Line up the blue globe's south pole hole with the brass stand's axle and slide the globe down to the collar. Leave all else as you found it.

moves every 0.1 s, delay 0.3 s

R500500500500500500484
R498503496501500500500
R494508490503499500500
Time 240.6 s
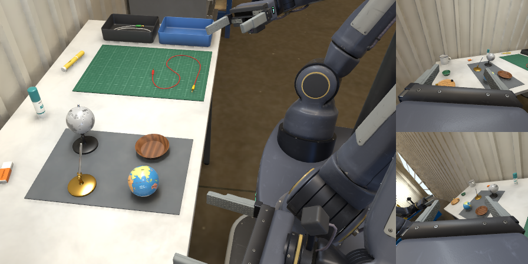C543 R515596437428507431438539568110e620558447 L497610315408507538538513591110e583551339

R488516481506498499500
R482523473508498498500
R478529465510497498500
R476532461511497498500
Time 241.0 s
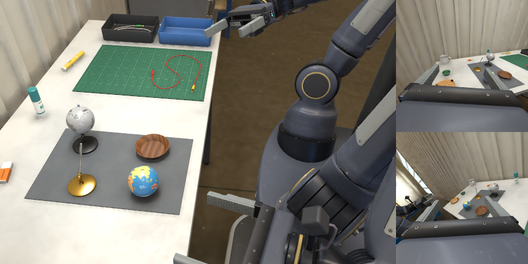C543 R512599434429510430437536569095e618557449 L497610315408507538538513591110e583551339

R475535459512497499500
R475535458513497499500
R474535458513496498500
R475534460512497498500
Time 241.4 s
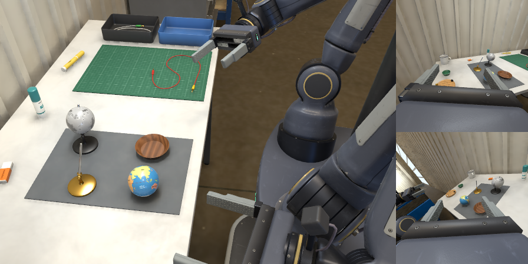C543 R503611419432522430435527571094e607554458 L497610315408507538538513591110e583551339

R475534460512497498500
R475534459513497498500
R475535459513496498500
R476535459512496498500
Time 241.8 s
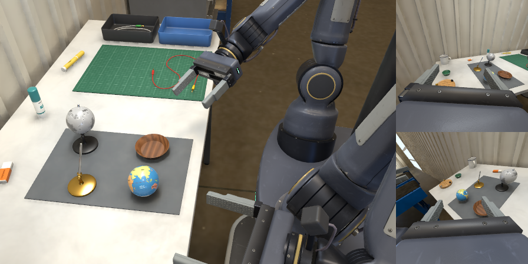C543 R492626402437536432432517572094e581553467 L497610315408507538538513591110e583551339

R476535462512497498500
R477532466511497499500
R480527473510498499500
R485520483507499500500
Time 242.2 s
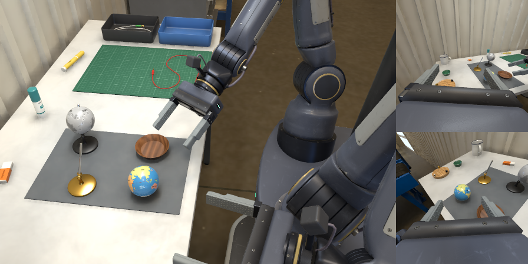C543 R481640385442550436429507570094e554555461 L497610315408507538538513591110e583551339

R491511491504499500500
R496504497
hold
hold
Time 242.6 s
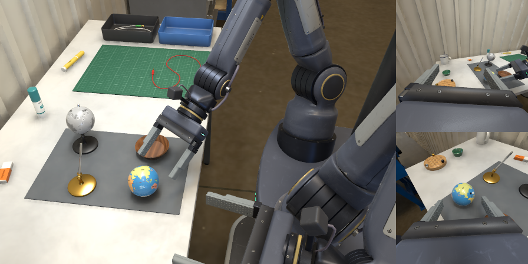C543 R475650377444557440427500568094e543557448 L497610315408507538538513591110e583551339

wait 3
R501499501
hold
hold
R500499500
R497503496
R492507492e492503483
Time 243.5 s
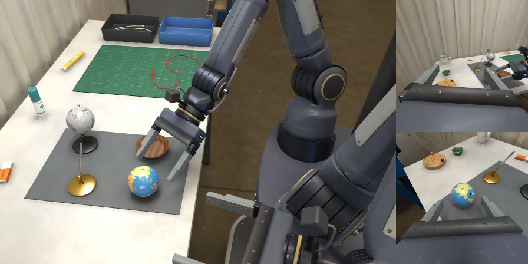C543 R474650377445558440427500568094e543557449 L497610315408507538538513591110e583551339

R488512486e486506476
R485514484500500500492
R486514485
R490510489
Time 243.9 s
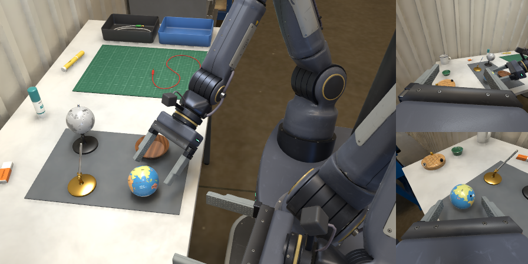C543 R471652374445557440427500568094e540558443 L497610315408507538538513591110e583551339

R496505494
R499501499
hold
R501499501500500500474
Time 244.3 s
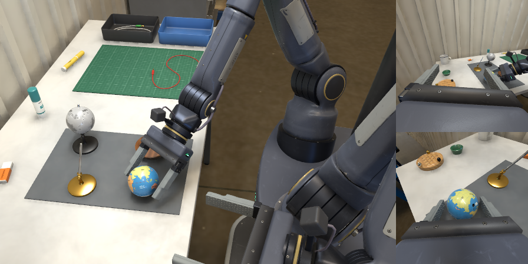C543 R467657369445558440427500568086e534561437 L497610315408507538538513591110e583551339

R501499500
hold
hold
hold
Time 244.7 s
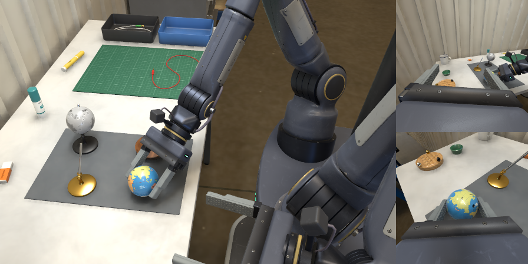C543 R466657369445558440427500568069e534561437 L497610315408507538538513591110e583551339

hold
R499492502501501501500
R497484504503503502500e517489491
R491476509507505504500e528484482
R485474514511507506500e533485475
R480477518513509507500e531489469
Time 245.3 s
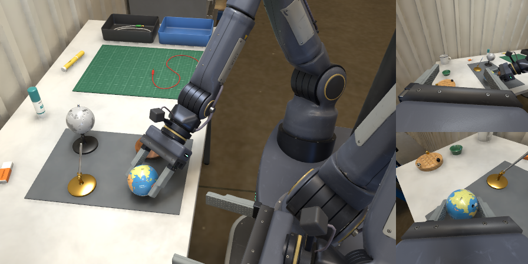C543 R466654369443558442428498569069e537559436 L497610315408507538538513591110e583551339

R477480521514511507500e528494463
R475481523515511507500e525498459
R475482523514511508500e520502461
R476482522513510508500
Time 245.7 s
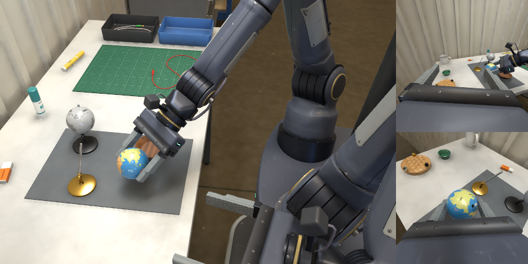C543 R458645376432561460437480575069e549555424 L497610315408507538538513591110e583551339

R479484520512510507500
R484488515510508505500
R490491510507505504500
R495495506
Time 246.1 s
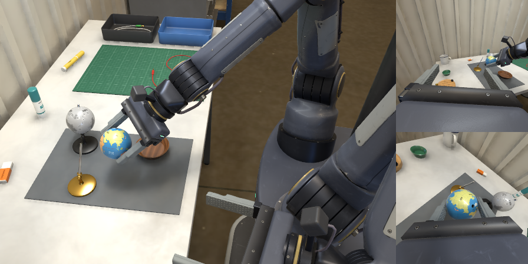C543 R448638385422560481451460577069e555556411 L497610315408507538538513591110e583551339

R499498503501501501500
hold
hold
hold
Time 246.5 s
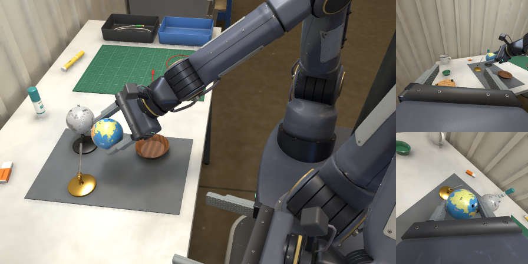C543 R445636388419558489456454577069e557557406 L497610315408507538538513591110e583551339

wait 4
R497496501
R494492500
R489488500500500499500
R485486499e484496524
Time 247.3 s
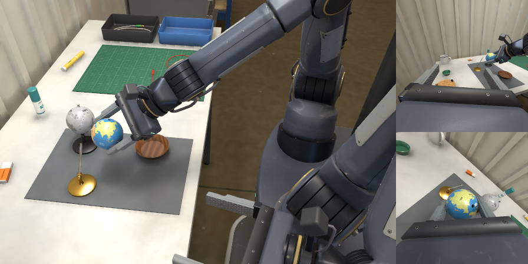C543 R445635388419558489456454577069e556557406 L497610315408507538538513591110e583551339

R481486498499499499500e480498525
R481488497e480502519
R485493497
R489495497
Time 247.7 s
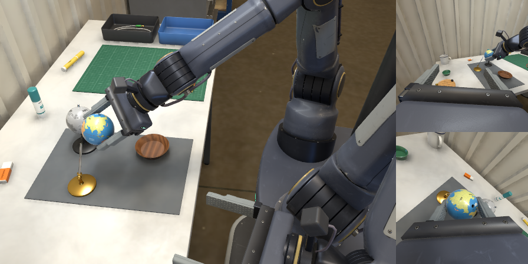C543 R439630387420559489455454577069e550556414 L497610315408507538538513591110e583551339

R494498498
hold
R501499500
hold
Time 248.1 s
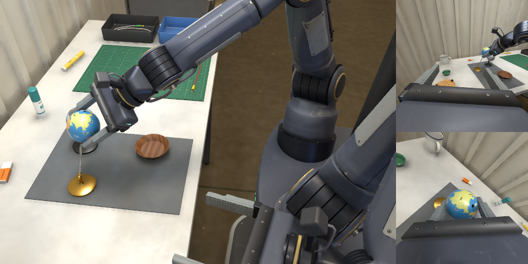C543 R434629386421560488455455577069e546558417 L497610315408507538538513591110e583551339

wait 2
R501500500
R501501500
R501502499
R500503499
R500504498
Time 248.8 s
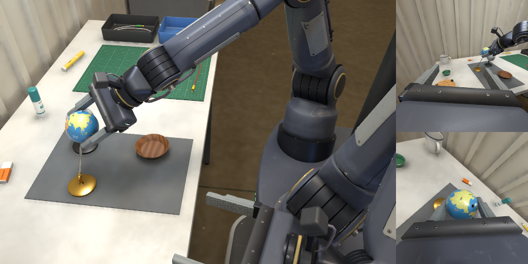C543 R434629385420559488455455577069e546558416 L497610315408507538538513591110e583551339

R500505498
R500504499
hold
hold
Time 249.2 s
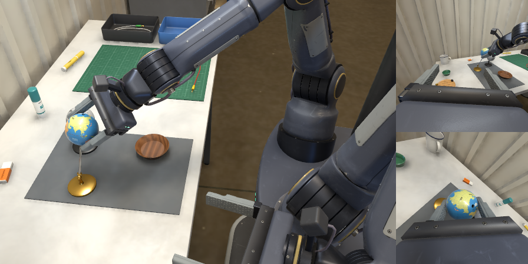C543 R433630385420559488455455577069e545559415 L497610315408507538538513591110e583551339

hold
R500503499
R499509497
R498514495
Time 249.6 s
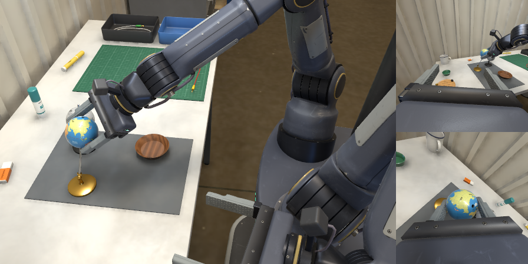C543 R433631384420559488455455577069e545559414 L497610315408507538538513591110e583551339

R498516494
R498516494
R498516494
R498517494
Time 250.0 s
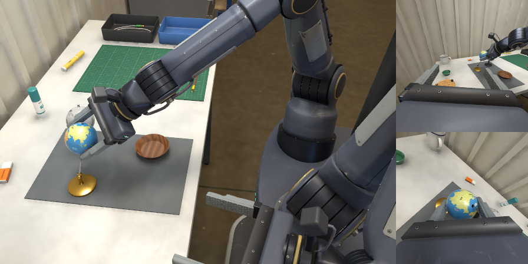C543 R432637382421559488455455577069e543562410 L497610315408507538538513591110e583551339

R497516494
R498513495
R499509497
R499507498
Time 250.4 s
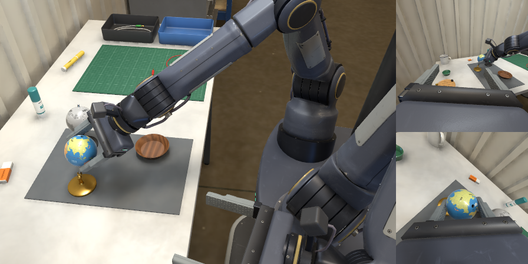C543 R431644380421559488455455577069e541566403 L497610315408507538538513591110e583551339

R500505498
hold
R501501500
hold
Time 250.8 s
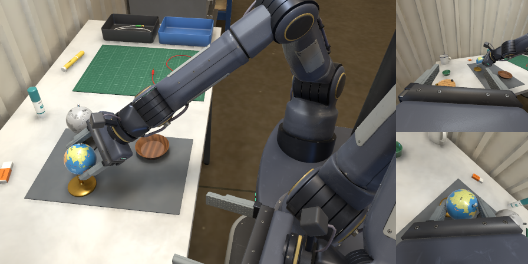C543 R430647378420559488455455577069e540568400 L497610315408507538538513591110e583551339

hold
R501501500500500500517
hold
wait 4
R504496501500500500514
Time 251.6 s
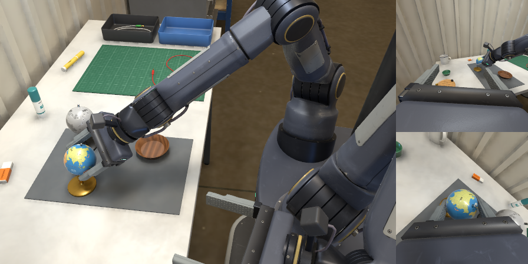C543 R430647378420559488455455577077e540568400 L497610315408507538538513591110e583551339

R510492502
R518485504
R527478506
R532470506
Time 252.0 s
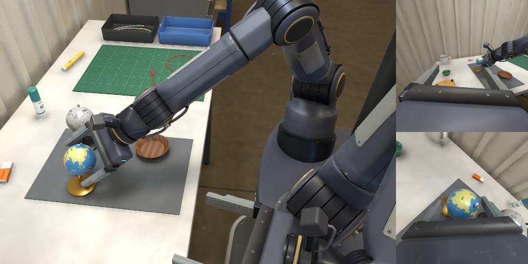C543 R431647378421560488455455577100e541567400 L497610315408507538538513591110e583551339

R535463506
R533460507
R531461506
R524469505
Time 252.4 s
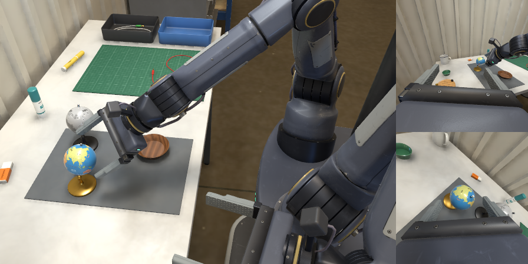C543 R442637380420559488455455577100e554558406 L497610315408507538538513591110e583551339

R518476503
R510486502
R504493501
hold
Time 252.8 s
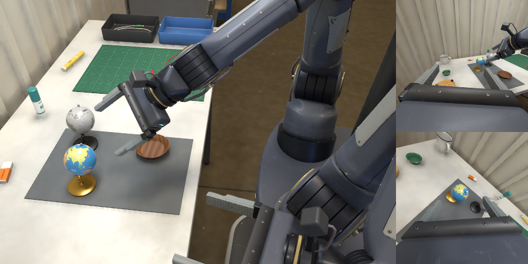C543 R453623382420559488455455577100e564551418 L497610315408507538538513591110e583551339

hold
hold
hold
hold
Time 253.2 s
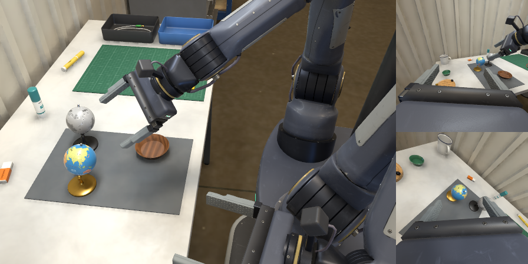C543 R455620382421560488455455577100e565551419 L497610315408507538538513591110e583551339

hold
hold
hold
hold
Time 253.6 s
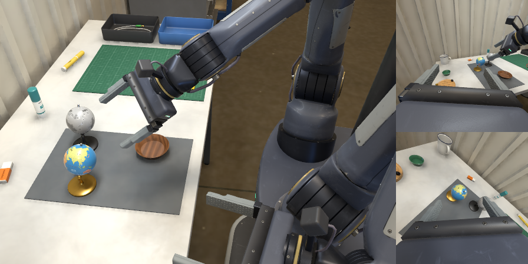C543 R455620382421560488455455577100e565551419 L497610315408507538538513591110e583551339

hold
hold
hold
hold
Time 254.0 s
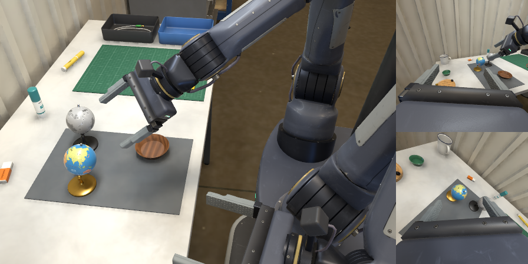C543 R455620382421560488455455577100e565551419 L497610315408507538538513591110e583551339

done
